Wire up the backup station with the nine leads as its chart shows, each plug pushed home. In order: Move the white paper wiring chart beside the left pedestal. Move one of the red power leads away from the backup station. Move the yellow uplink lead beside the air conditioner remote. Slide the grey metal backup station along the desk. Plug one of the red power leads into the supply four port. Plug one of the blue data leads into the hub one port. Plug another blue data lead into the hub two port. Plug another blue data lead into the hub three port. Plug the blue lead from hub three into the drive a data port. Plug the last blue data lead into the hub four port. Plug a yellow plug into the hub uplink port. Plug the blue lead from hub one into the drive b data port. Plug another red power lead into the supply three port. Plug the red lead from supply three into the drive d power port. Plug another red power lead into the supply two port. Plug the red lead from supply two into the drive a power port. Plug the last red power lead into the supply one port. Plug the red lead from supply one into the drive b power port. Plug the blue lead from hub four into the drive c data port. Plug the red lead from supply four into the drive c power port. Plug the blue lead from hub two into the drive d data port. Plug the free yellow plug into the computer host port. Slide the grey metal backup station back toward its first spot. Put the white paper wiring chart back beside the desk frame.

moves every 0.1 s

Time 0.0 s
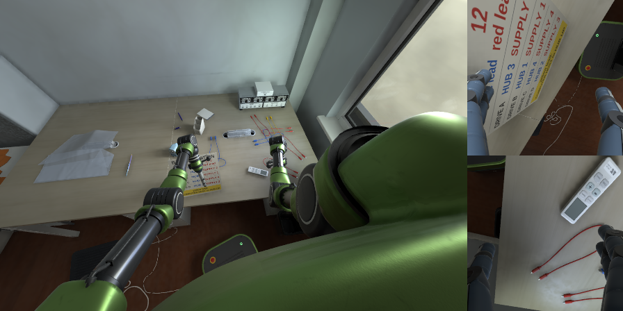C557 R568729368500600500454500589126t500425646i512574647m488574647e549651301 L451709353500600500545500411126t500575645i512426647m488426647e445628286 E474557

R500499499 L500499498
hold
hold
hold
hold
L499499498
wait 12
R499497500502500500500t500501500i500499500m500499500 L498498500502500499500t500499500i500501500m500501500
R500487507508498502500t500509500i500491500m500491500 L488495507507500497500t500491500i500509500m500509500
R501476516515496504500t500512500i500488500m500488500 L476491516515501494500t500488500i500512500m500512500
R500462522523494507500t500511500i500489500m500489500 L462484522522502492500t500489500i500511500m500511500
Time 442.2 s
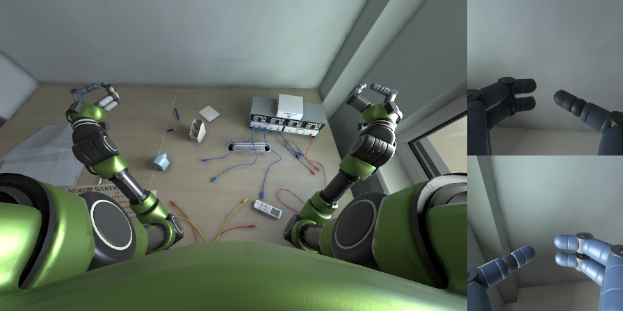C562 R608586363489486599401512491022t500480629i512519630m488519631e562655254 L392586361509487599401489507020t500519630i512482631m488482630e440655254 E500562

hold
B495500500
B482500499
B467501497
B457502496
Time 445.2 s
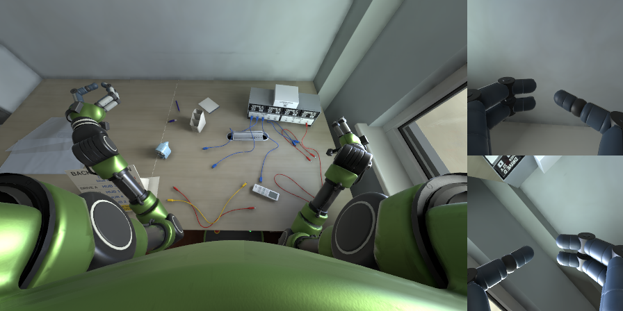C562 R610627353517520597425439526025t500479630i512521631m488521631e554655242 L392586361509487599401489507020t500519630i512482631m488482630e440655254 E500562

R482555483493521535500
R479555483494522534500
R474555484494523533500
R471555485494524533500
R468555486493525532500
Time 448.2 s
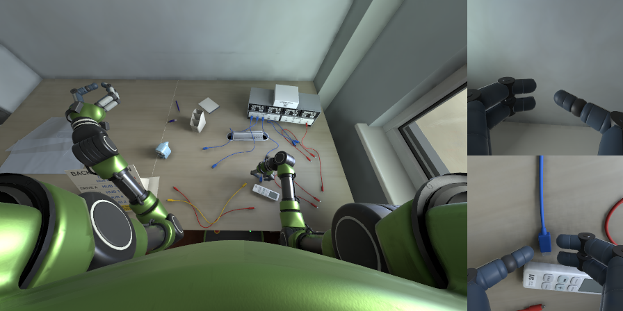C562 R542722330499600492599500485025t500479630i512521631m488521631e556656246 L392586361509487599401489507020t500519630i512482631m488482630e440655254 E500562

R501513499
R501510499501501500500
R500506499
R500503499
hold
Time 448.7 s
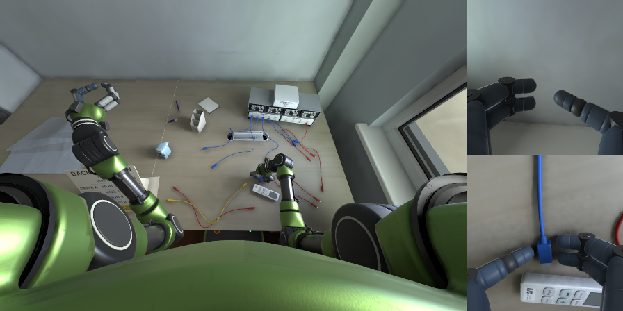C562 R542726330499600493599500484025t500479630i512521631m488521631e556656246 L392586361509487599401489507020t500519630i512482631m488482630e440655254 E500562

hold
hold
R500500499
R500501499
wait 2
Rt500504500i500496500m500495499
Rt500505500i500495500
Ri500495500m500495500
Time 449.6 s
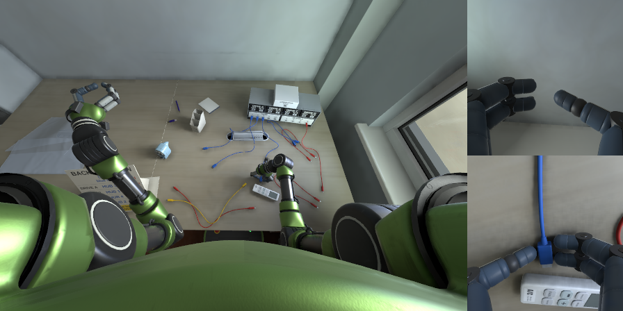C562 R542726330499600493599500484018t500482629i512517631m488517630e557656247 L392586361509487599401489507020t500519630i512482631m488482630e440655254 E500562

Rt500504500i500495500m500495500
Rt500504500i500495500m500495500
Rt500500501i500495500m500498500
Rt500501499i500499499m500499499
Rt500503498i500498498m500498498
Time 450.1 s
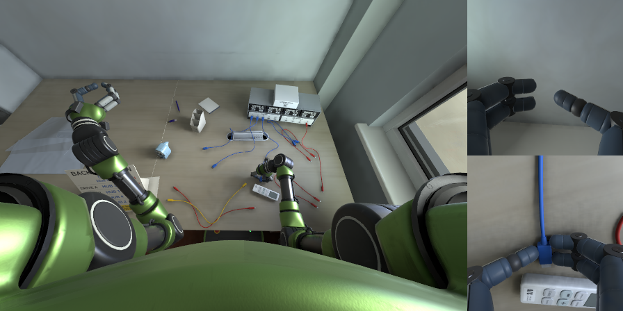C562 R542726330499600493599500484013t500484629i512514631m488514631e556656247 L392586361509487599401489507020t500519630i512482631m488482630e440655254 E500562

Rt500506497i500497498m500496498
Rt500506497i500496498m500496498
Rm500495498
Rt500504498m500496498
Rt500503499i500497499m500497499
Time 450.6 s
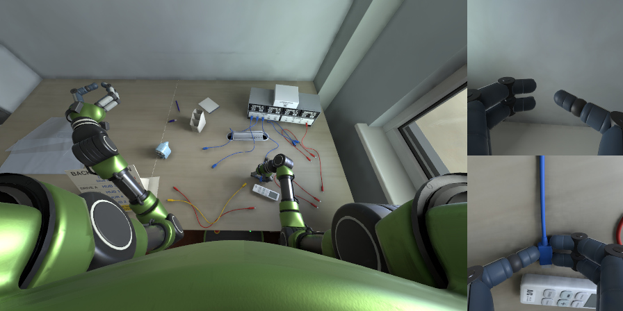C562 R542726330499600493599500484011t500485628i512514630m488514630e556656246 L392586361509487599401489507020t500519630i512482631m488482630e440655254 E500562

hold
hold
R501493501t500505498i500495498m500495498
R501484503t500506496i500494497m500494497
R501471509501499499500t500507496
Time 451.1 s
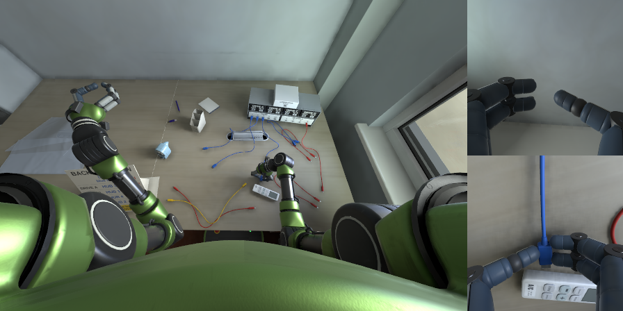C562 R542724331499600493599500484011t500485629i512514630m488514630e556656247 L392586361509487599401489507020t500519630i512482631m488482630e440655254 E500562

R501462514501496499500
R502456519504491497500t500506497
R504454523507484495500
R504457525511476493500
R503462527514470491500
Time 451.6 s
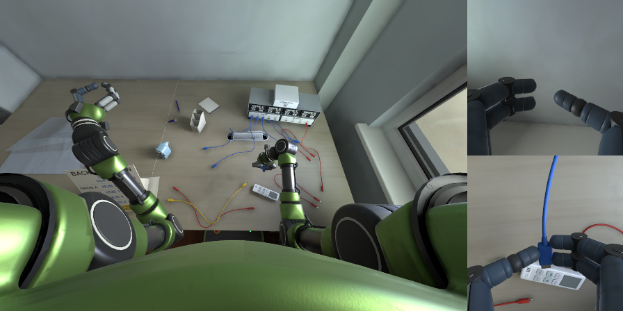C562 R543704341506600505600494507011t500486628i512514630m488514630e557655253 L392586361509487599401489507020t500519630i512482631m488482630e440655254 E500562

R501467528516466491500
R500469530517465490500
R498470532518464491500
R496471535518464491500
R495474537518463492500
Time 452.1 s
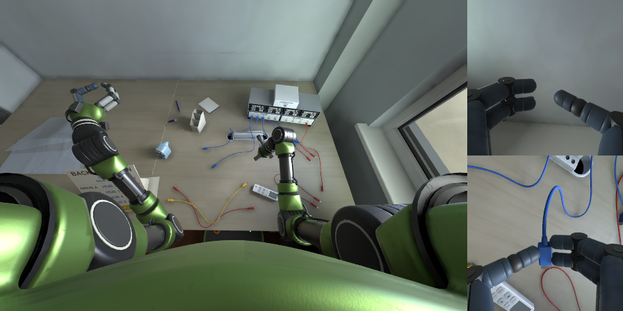C562 R542690357509593537579471554011t500486628i512514630m488513630e556655261 L392586361509487599401489507020t500519630i512482631m488482630e440655254 E500562

R493476539518463492500
R493479540517463491500
R492481541517463491500
R492485541517463490500
R492487540516463490500
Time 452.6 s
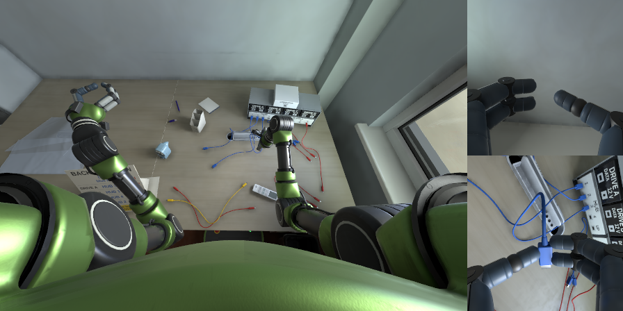C562 R539682374494581559539448576011t500486628i512514630m488513630e555652272 L392586361509487599401489507020t500519630i512482631m488482630e440655254 E500562

R493491538515463489500
R494493536513463487500
R494496532511463485500
R494497528509463483500t500507497i500493496m500493497
R494499522507463482500t500508496i500492496
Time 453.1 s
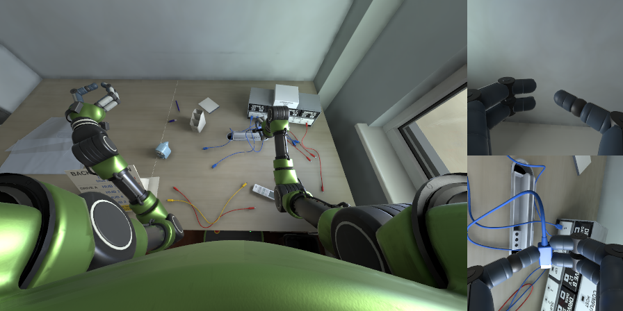C562 R535679392471572563476431568011t500486628i512513630m488513630e554648284 L392586361509487599401489507020t500519630i512482631m488482630e440655253 E500562

R495499518505463481500t500509495i500492495m500492496
R495499513502464479500
R495498510499465478500
R494496505497468477500t500509496
R494494502495471478500
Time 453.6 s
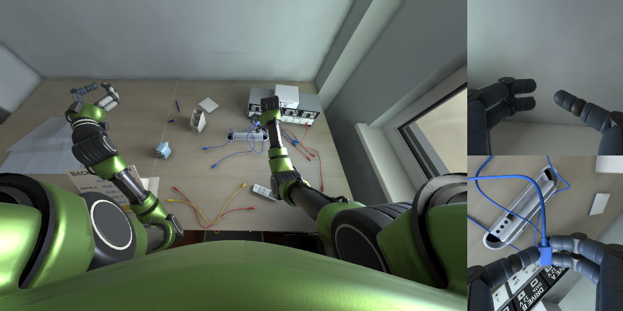C562 R532679397466583545424448539010t500486628i512513630m488513630e550642294 L392586360509487599401489507020t500519630i512482631m488482630e440655253 E500562

R495492499495475480500
R496491498495480483500
R497493497497488489500t500507497i500492496m500493497
Rt500505498i500494497m500494498
hold
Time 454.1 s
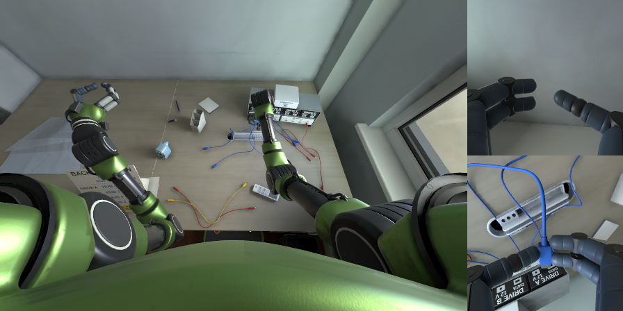C562 R531677396474591533409466522011t500486629i512514630m488513631e546639299 L392586360509487599401489507020t500519630i512482631m488482630e441655253 E500562

Rm500494497
R501500499500500500500t500506497
B501500501
R501499499 B507500509
B519502524
B531503540
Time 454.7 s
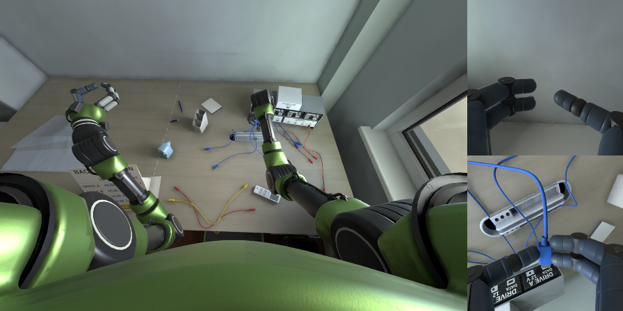C561 R530676397474590534409465522011t500486629i512514630m488513631e545639301 L392585361509487599401488507020t500519630i512482631m488482630e440655256 E500562

B540504550
B544504555
B542505553
B535504545
B525502532
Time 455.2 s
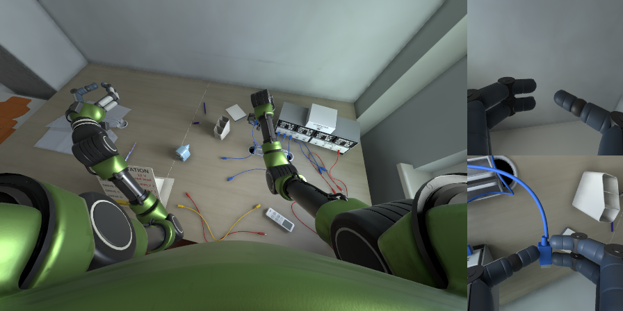C562 R531677395474591532409466523011t500486629i512514630m488513631e546639296 L392587360509488599401489508020t500519630i512482631m488482630e440655251 E500562

B512501516
hold
hold
hold
hold
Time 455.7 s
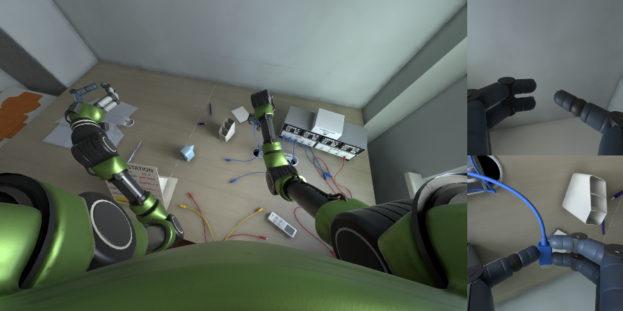C562 R531676396474591533409466522011t500486629i512514630m488513631e546639300 L392585360509487599401489507020t500519630i512482631m488482630e440655254 E500562

hold
hold
hold
hold
hold
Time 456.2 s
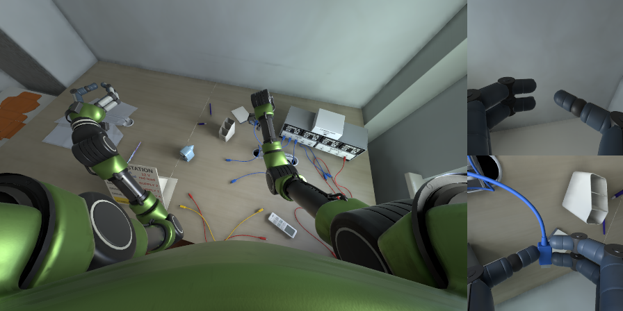C562 R531677396474591533409466522011t500486629i512514630m488513631e546639298 L392586360509487599401489507020t500519630i512482631m488482630e441655253 E500562

hold
hold
hold
hold
hold
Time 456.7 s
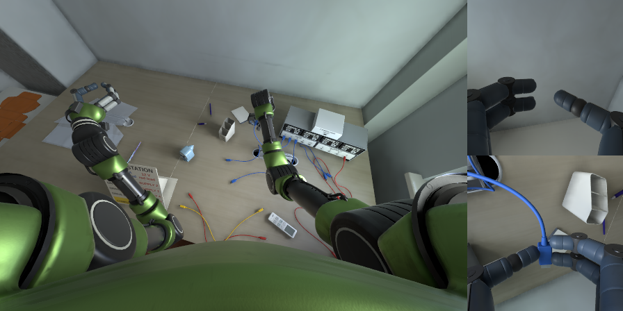C562 R531677396474591533409466522011t500486629i512514630m488513631e546639299 L392586360509487599401489507020t500519630i512482631m488482630e440655253 E500562

hold
hold
hold
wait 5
R514501498498501499500
R528504498497502498500
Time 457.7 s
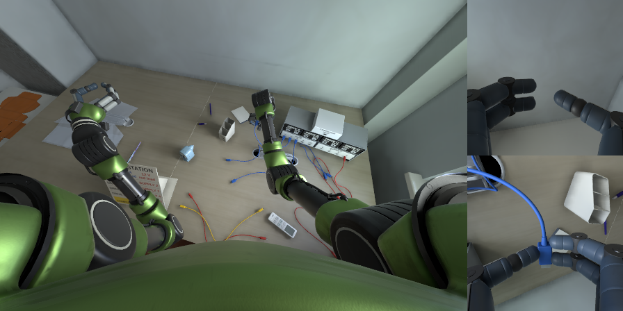C562 R532677396475591533409466523011t500486629i512514630m488513631e546639299 L392586360509487599401489507020t500519630i512482631m488482630e441655253 E500562

R543507496494502497500
R550510493492500498500
R555513491490498499500
R557515490490496499500
R560514491492497498500
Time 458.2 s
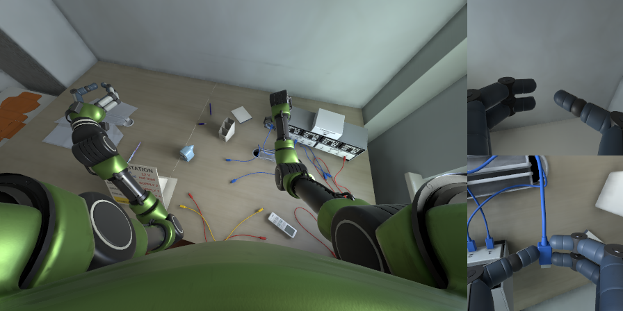C562 R556683393477595519407473525011t500486629i512514630m488513631e554638301 L392586360509487599401489507020t500519630i512482631m488482630e440655253 E500562

R561513493495500497500
R557513494498503497500
R549517494499504496500
R535524495m500494496
R521531496500502497500
